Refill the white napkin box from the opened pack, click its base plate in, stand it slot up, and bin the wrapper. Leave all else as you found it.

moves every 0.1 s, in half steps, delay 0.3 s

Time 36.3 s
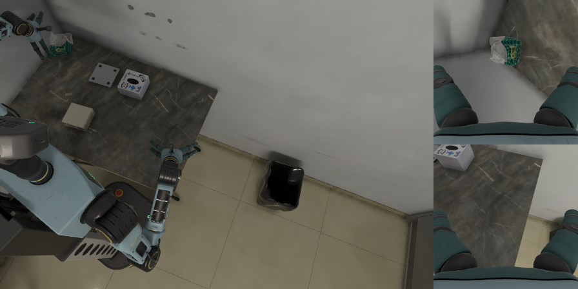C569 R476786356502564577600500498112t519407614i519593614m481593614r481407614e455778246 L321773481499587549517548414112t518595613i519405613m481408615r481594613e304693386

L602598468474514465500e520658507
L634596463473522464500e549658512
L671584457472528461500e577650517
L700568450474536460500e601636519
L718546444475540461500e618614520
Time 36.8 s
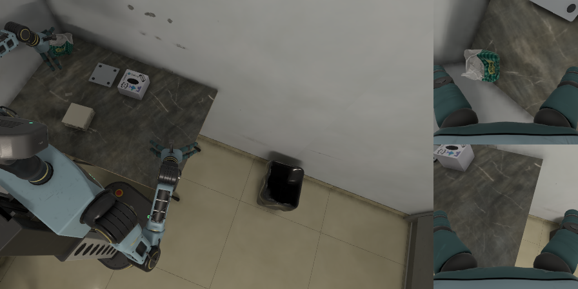C569 R476786356502564576600500498112t519407614i519593614m481593614r481407614e455778246 L330791476520592534522530407112t518595613i519405613m481408615r481594613e299723385

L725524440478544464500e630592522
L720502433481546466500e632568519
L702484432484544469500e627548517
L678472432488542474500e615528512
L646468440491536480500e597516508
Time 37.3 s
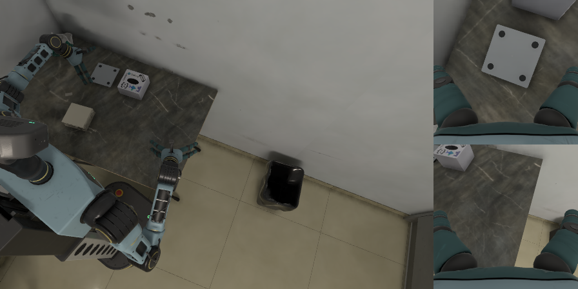C569 R476786356502564576600500498112t519407614i519593614m481593614r481407614e455778246 L372805465551586507501507400112t518595613i519405613m481408615r481594613e320751389

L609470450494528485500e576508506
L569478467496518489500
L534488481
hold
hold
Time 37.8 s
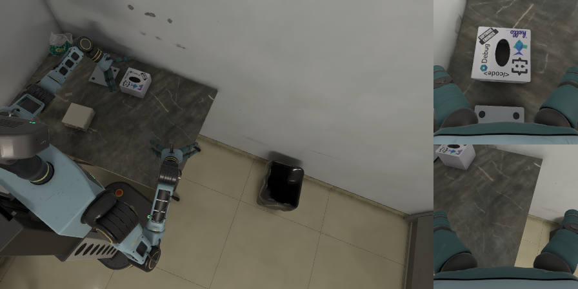C569 R476786356502564577600500498112t519407614i519593614m481593614r481407614e455778246 L410800451564575482472500404112t518595613i519405613m481408615r481594613e343758391

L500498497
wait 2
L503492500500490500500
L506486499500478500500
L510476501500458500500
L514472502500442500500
